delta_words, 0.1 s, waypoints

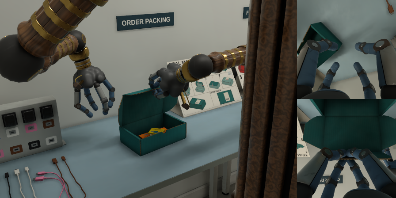R 20 356 1121, -51 48 72, -77 -62 -13, 8, tips 0 -13 178, 11 0 179, -3 15 179, -15 4 181. L -213 416 1070, 23 97 4, -78 21 -59, 70, tips 0 45 179, 45 0 179, 0 -45 179, -45 0 179. Base. Camera 590, -1 34 94, 100 4 0

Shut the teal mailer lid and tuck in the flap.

R left 1 up 1 away 2 tipnear 1 tipright 1 open 9t500493500i509500500m502507500r493498499 L right 0 tipaway 1 tipleft 1 open 1t500500500i500500500m500501500r501500500 B499500500
